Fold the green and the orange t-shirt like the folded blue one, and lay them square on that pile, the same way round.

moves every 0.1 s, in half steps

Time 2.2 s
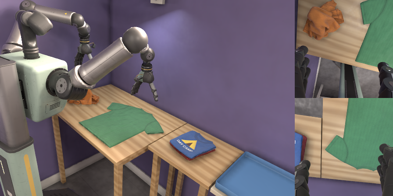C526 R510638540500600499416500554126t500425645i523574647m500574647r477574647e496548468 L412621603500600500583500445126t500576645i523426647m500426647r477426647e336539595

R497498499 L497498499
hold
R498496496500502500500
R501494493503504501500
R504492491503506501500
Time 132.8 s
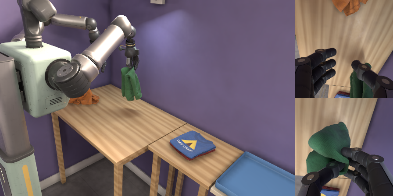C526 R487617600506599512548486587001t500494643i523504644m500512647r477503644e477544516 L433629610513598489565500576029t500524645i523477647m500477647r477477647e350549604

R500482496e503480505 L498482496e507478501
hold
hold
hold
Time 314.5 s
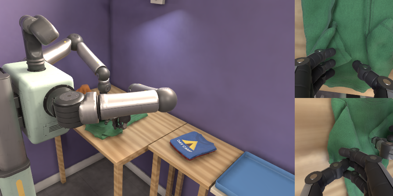C526 R475688532469590530435456562000t500502639i523500643m500510647r477500643e528600447 L449688546495600505570507429031t500525645i523476647m500477646r477476647e402579581

R497498499i500499500m500488496r500499500
Rm500488495r500499500
Rt500505498i500499500m500487495r500498500
Ri500499500m500486494
Rt500505498i500499500
hold
Rt500499500i500502501m500489496r500502501 Lm500499500
Rt500497501i500503502m500491497r500504502 L497504499t500501500i500499500r500499500
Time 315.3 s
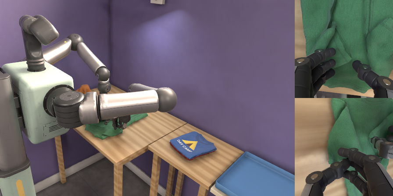C526 R474688532469590530435456562000t500502640i523499643m500511648r477498643e528600447 L449689547495600505570507428031t500525645i523476647m500477646r477476647e402579581

R499498498t500493502i500505502m500493497r500506502 L497510499499500498500r500499500
R500498496499500498500t500487504i500509503m500500499r500510503 L498520501m500499500
R502500495496500497500t500489504i500506502m500499499r500506502 L498526501496500497500
R502500495496500496500t500489503i500508501m500503499r500507501 L498524501t500502500i500499500m500498500r500499500
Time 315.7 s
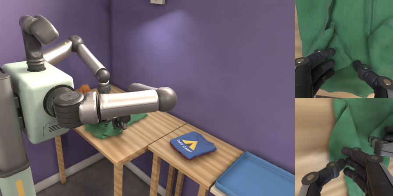C526 R475688531469591529434458563000t500493643i523506646m500510648r477506646e528599447 L449693547497600504570505428033t500526645i523475647m500475647r477475647e402582582

R502500495496500496500t500495502i500504501m500501500r500503501 L496520502t500499500i500501500m500501500r500501500
R503500492496500496500t500494501i500506500m500504500r500506500 L497512499499500498500
R504500491496500496500t500498501i500502500m500501500r500503500 Lt500499500m500501500
R504500491495500494500t500495500i500505500m500504499r500505500 Lt500497500i500503500m500503500r500503500
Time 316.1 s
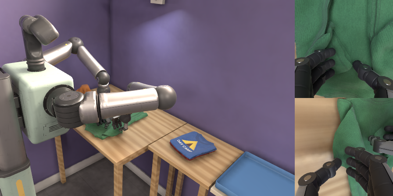C526 R476689530473593526433462564009t500486645i523511647m500513647r477511646e527598449 L449695547497600503570504428033t500526645i523476647m500476646r477476647e402584583

R504500491495500494500t500499500i500501500m500501499r500502500 L501502497t500496499m500502500
R504500491495500494500t500496500i500504500m500504500r500504500 L501502497t500492498i500505499m500504499r500504499
R504500491495500494500t500499500i500502500m500501500r500502500 L502500495t500488496i500506498m500506498r500506498
R504500491495500494500t500496500i500505500m500504500r500505500 L502502495
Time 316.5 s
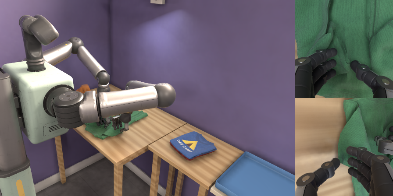C526 R477689528477595522432468565014t500483645i523514647m500515647r477515646e526596451 L449696547497600503570504428023t500520644i523480646m500479646r477479646e402584582

R504500491495500494500t500499500i500501500m500501500r500501500 L502502495i500505499m500504499r500505499
R504500491496500496500t500496500i500504500m500504500r500504500 L502500495t500495499m500503500r500504500
R505500493496500496500t500499500i500501500m500501500r500501500 L502500495i500503500
R504500494496500496500t500496500i500504500m500504500r500504500 L503500496i500503500m500503500r500503500
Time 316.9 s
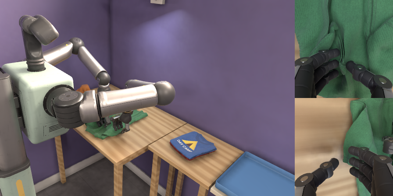C526 R479689526480596519430473567019t500481645i523518647m500518647r477518646e526595452 L450696546497600503570504428012t500512641i523484645m500483645r477484645e403584582

R502498495496500497500t500499500i500501500m500501500r500501500 L503500496t500497500i500503500m500503500r500503500
Rt500496500i500504500m500504500r500504500 L502500495i500503500m500503500
R501498497499500498500t500493500i500507500m500506500r500506500 Lt500497500i500503500m500503500r500503500
Rt500490500i500510500m500510500r500510500 L501500497t500497500i500503500m500503500r500503500
